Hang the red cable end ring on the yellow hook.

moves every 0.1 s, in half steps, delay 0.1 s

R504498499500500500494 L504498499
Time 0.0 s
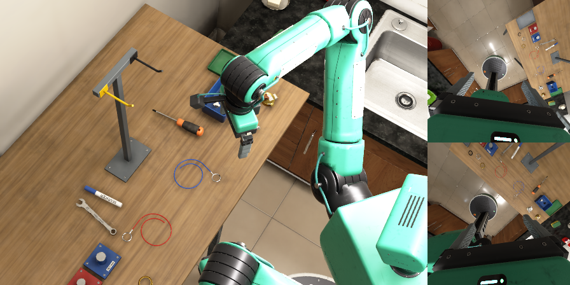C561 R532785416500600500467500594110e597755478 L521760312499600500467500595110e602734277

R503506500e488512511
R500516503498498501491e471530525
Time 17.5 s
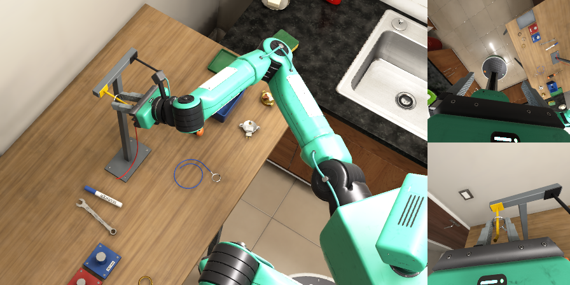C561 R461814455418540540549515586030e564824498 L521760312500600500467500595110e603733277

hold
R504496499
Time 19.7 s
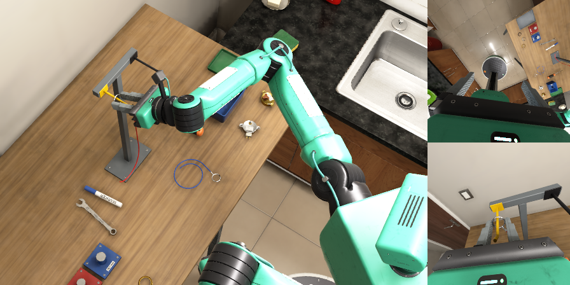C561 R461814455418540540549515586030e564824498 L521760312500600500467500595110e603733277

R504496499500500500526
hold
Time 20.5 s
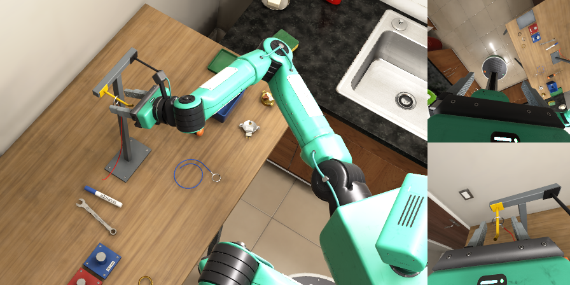C561 R462814454418541540549515586056e564824498 L521760312500600500467500595110e603733277

R554484471
R569480461
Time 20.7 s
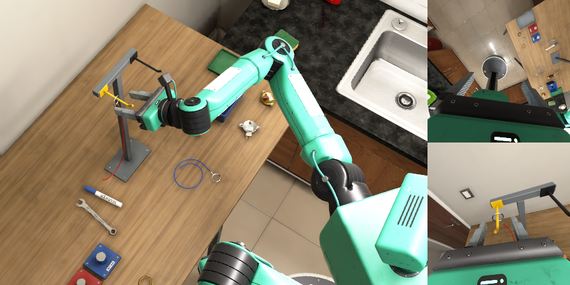C561 R466813452418540540549515586056e565823499 L521760312500600500467500595110e603733277

R576480457
R573482459
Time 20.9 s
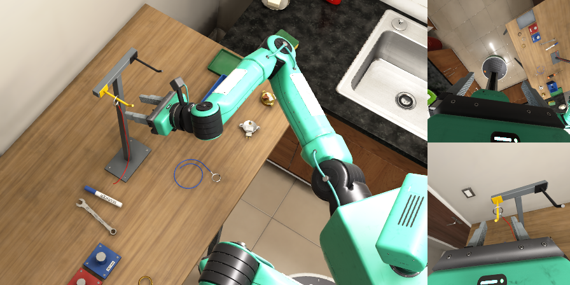C561 R474811448418540540549515586056e566822499 L521760312500600500467500595110e603733277

R562484464
R546488473500500500500
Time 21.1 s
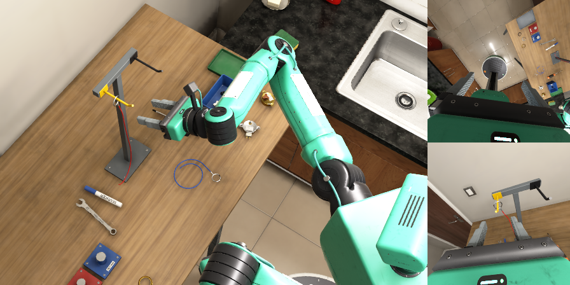C561 R483809443417540540549515586056e564823498 L521760312500600500467500595110e603733277

R528492483
R516494491
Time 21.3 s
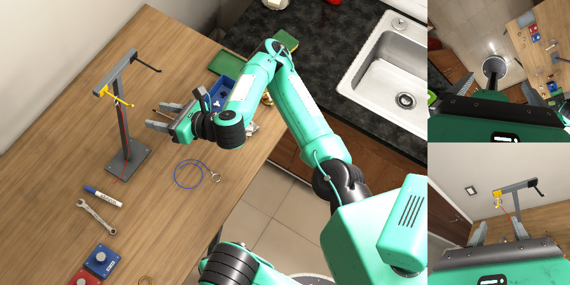C561 R485808441417540540549515586056e563824498 L521760312500600500467500595110e603733277

hold
hold
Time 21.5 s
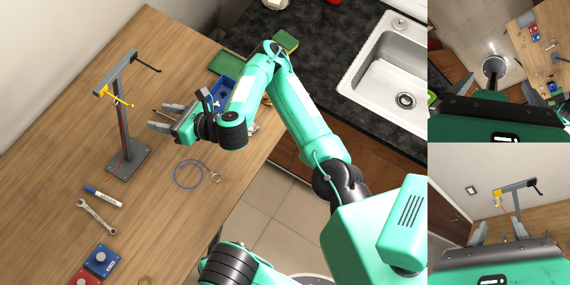C561 R486808441417540540549515586056e562825497 L521760312500600500467500595110e602733277

R504498499
hold
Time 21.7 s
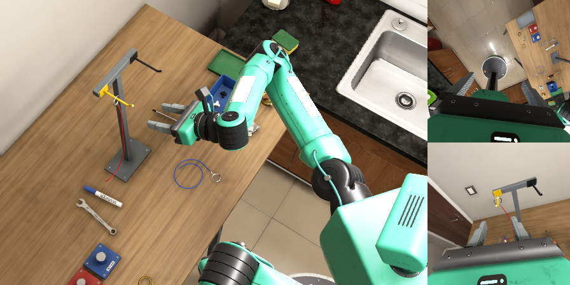C561 R486808441417540540549515586056e562825497 L521760312500600500467500595110e603733277

hold
hold
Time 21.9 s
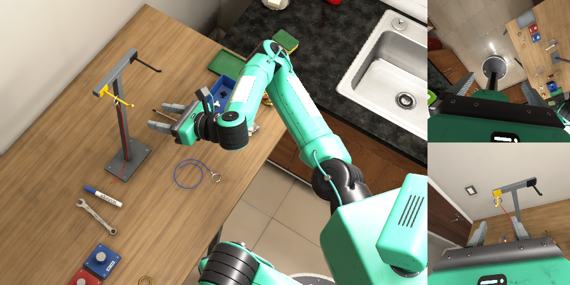C561 R486808441418540540549515586056e562825497 L521760312500600500467500595110e603733277

hold
hold
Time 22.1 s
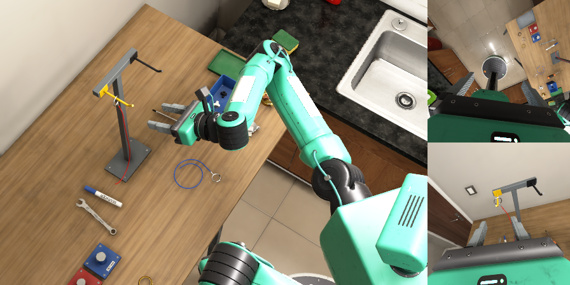C561 R486808441418540540549515586056e562825497 L521760312500600500467500595110e603733277

hold
hold
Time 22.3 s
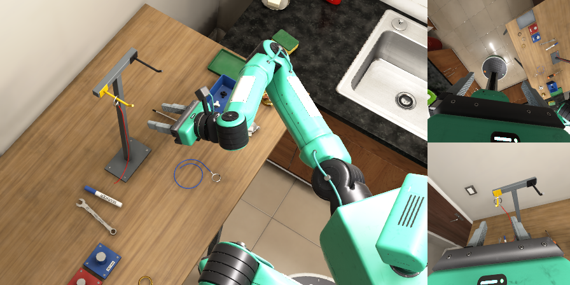C561 R486808441418540540549515586056e562825497 L521760312500600500467500595110e603733277

hold
hold
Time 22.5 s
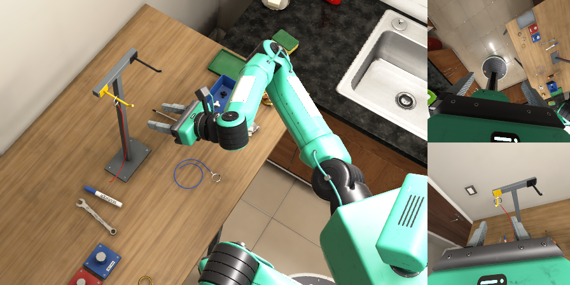C561 R486808441418540540549515586056e562825497 L521760312500600500467500595110e603733277

hold
hold
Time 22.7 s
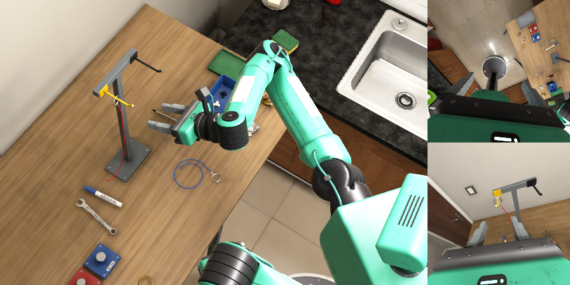C561 R486808441418540540549515586056e562825497 L521760312500600500467500595110e603733277

hold
hold
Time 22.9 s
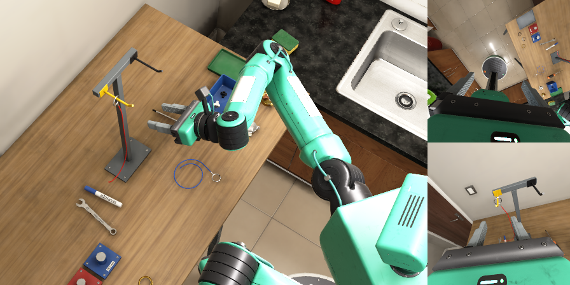C561 R486808441418540540549515586056e562825497 L521760312500600500467500595110e603733277

hold
hold
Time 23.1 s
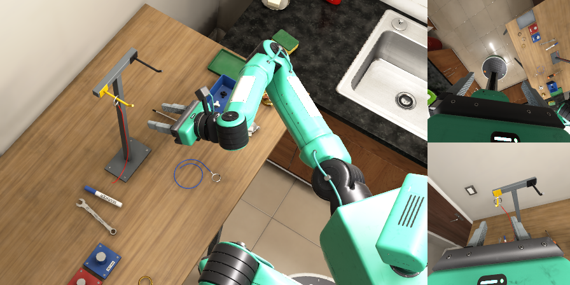C561 R486808441418540540549515586056e562825497 L521760312500600500467500595110e603733277

hold
hold
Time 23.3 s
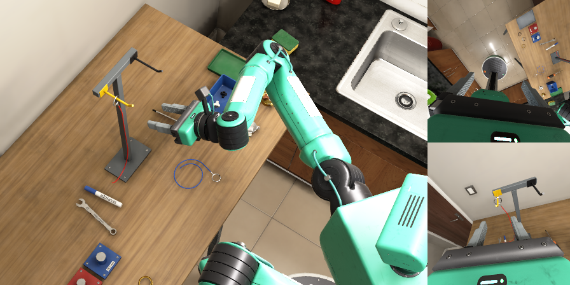C561 R486808441418540540549515586056e562825497 L521760312500600500467500595110e603733277

hold
hold
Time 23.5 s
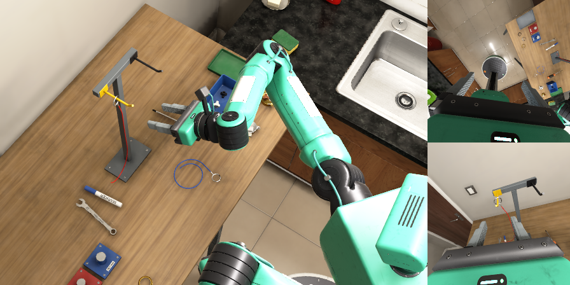C561 R486808441418540540549515586056e562825497 L521760312500600500467500595110e603733277

hold
hold
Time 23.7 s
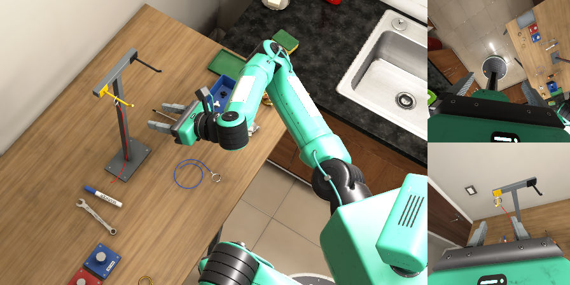C561 R486808441418540540549515586056e562825497 L521760312500600500467500595110e603733277

hold
hold
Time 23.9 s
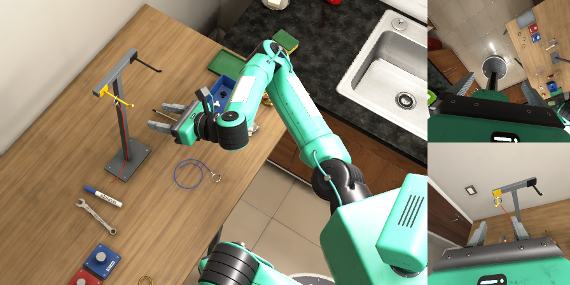C561 R486808441418540540549515586056e562825497 L521760312500600500467500595110e603733277

hold
hold
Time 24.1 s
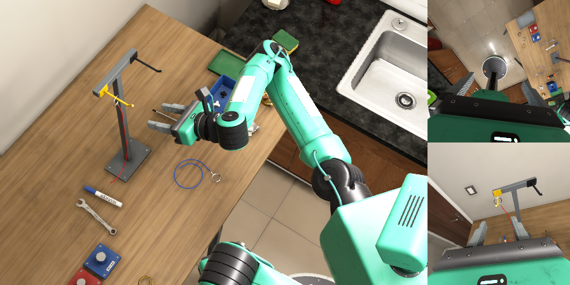C561 R486808441418540540549515586056e562825497 L521760312500600500467500595110e603733277

done
